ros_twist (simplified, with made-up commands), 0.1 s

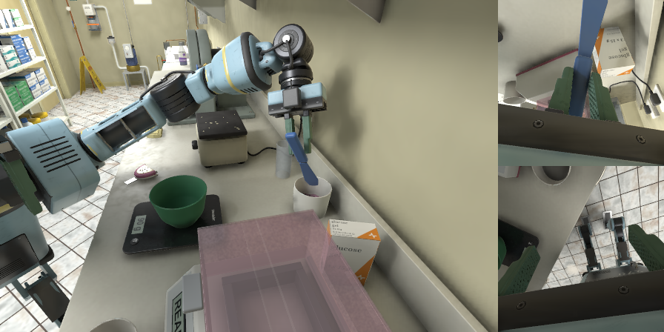R 425 77 262, 0 0 -100, 0 -100 0, 110. L 577 543 209, 37 -40 -84, 92 26 28, 21. Camera 781 99 465, -51 68 -53, 80 60 -1

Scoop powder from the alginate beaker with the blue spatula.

right_twist: {linear: {x: 0.000, y: 0.000, z: 0.000}, angular: {x: 0.00, y: 0.00, z: 0.00}}
right_gripper: {position: 0.110}
left_twist: {linear: {x: -0.003, y: 0.026, z: -0.096}, angular: {x: -0.13, y: -0.01, z: 0.04}}
left_gripper: {position: 0.000}
